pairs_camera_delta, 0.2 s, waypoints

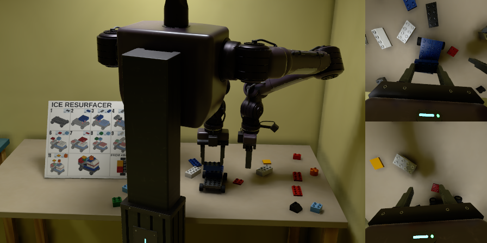R 249 148 1753, -1 93 37, -16 36 -92, 67. L 108 144 1694, 0 93 36, 100 3 -6, 57. Base. Camera 852, 0 -93 -36

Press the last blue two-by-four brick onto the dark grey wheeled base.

R: position x=+0 y=+1 z=+0 | L: position x=+5 y=+14 z=-9 rotation rx=-0.3 ry=+4.5 rz=+1.5 grip=-13
